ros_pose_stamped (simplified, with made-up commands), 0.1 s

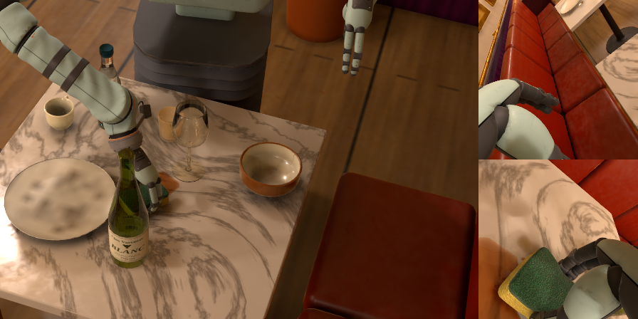R 565 -60 694, 0 -6 -100, 72 70 -4, 41, tips 13 13 105, 18 66 106, 4 66 105. L 483 285 1037, 0 0 -100, -100 0 0, 81, tips 13 10 103, 18 -89 104, 3 -90 105. Camera 1613 111 1869, -71 0 -71, -7 99 8
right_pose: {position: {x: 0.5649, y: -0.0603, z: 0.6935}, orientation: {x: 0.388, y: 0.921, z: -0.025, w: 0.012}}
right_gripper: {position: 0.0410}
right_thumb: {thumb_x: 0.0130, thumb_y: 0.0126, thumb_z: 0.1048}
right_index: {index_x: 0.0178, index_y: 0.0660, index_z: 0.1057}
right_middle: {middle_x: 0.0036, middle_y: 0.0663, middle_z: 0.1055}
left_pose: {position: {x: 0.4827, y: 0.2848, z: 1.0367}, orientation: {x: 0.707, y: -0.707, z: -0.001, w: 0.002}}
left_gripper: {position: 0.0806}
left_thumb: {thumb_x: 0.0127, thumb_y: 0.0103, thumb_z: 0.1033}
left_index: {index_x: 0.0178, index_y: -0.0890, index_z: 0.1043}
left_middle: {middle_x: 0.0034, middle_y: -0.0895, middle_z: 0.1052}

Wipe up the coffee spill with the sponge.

right_pose: {position: {x: 0.5492, y: -0.0633, z: 0.6930}, orientation: {x: 0.393, y: 0.919, z: -0.026, w: 0.012}}
right_gripper: {position: 0.0254}
right_thumb: {thumb_x: 0.0123, thumb_y: 0.0168, thumb_z: 0.1045}
right_index: {index_x: 0.0178, index_y: 0.0633, index_z: 0.1054}
right_middle: {middle_x: 0.0036, middle_y: 0.0645, middle_z: 0.1052}
left_pose: {position: {x: 0.4829, y: 0.2849, z: 1.0366}, orientation: {x: 0.707, y: -0.707, z: -0.001, w: 0.002}}
